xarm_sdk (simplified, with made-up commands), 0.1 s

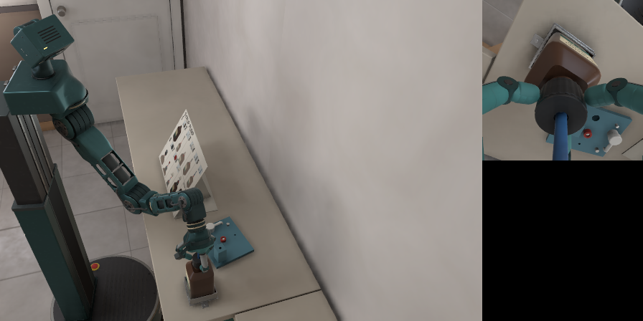R 471 -346 180, 0 1 -100, -26 97 1, 48, tips 0 -34 140, 28 16 137, -27 16 137. Base. Camera 462 -1207 1377, 12 75 -66, 99 -13 3
arm.set_servo_cartesian([470.7, -346.4, 179.6, 179.6, -0.1, -165.0])
arm.set_gripper_position(279)
arm.move_thumb(0.0, -33.9, 140.0)
arm.move_index(27.8, 16.0, 137.0)
arm.move_middle(-27.4, 15.8, 136.7)
base.move(0.0, 0.0, 0.0)

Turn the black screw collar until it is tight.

arm.set_servo_cartesian([469.5, -346.5, 179.4, 180.1, 0.2, -144.2])
arm.set_gripper_position(257)
arm.move_thumb(0.0, -32.4, 137.5)
arm.move_index(25.9, 15.1, 136.6)
arm.move_middle(-25.1, 14.9, 136.4)
base.move(0.2, 0.0, 0.0)
